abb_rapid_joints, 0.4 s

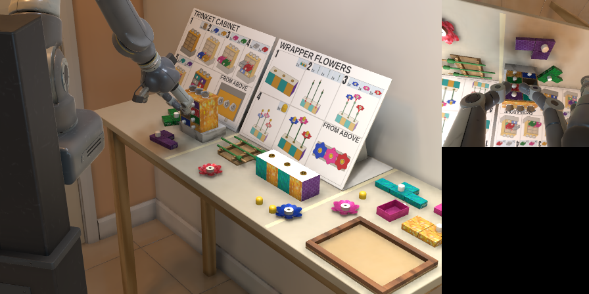R joints -17 34 -26 128 6 -9 -62, 592 -124 921, 45 -27 -85, 52 85 1, 14, tips 0 -20 176, 30 124 157, 0 17 178, -30 124 157. Torso joints 812. Base. Camera -1094 -684 1680, 86 23 -45, 25 -97 -2
MoveAbsJ [-16.8,34.1,-26.3,128.2,6.0,-9.4,-61.6], vmax, fine, tool0;
g_MoveTo 13.8;
Set_thumb [0.0,-20.0,176.2];
Set_index [30.3,124.4,156.8];
Set_middle [0.0,17.1,178.2];
Set_ring [-30.3,124.3,156.7];
Set_torso [812.3];
Set_base [0.0,0.0,0.0];

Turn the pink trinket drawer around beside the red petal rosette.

MoveAbsJ [-3.7,28.6,-23.0,131.0,4.7,-4.6,-58.4], vmax, fine, tool0;
g_MoveTo 13.3;
Set_thumb [0.0,-20.0,176.3];
Set_index [30.3,123.9,157.4];
Set_middle [0.0,17.2,178.1];
Set_ring [-30.3,124.0,157.0];
